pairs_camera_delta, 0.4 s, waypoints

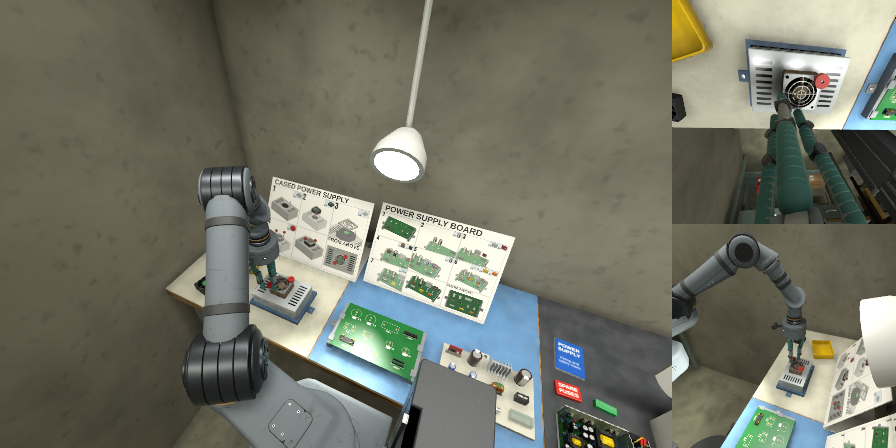R -217 193 973, 0 76 65, 93 -25 28, 30. Base. Camera 886, 0 -76 -65

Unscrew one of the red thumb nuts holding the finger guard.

position x=+0 y=+0 z=+1 rotation rx=+0.3 ry=+39.6 rz=+33.8 | base forward=+0 left=+0 turn_left=+0.0
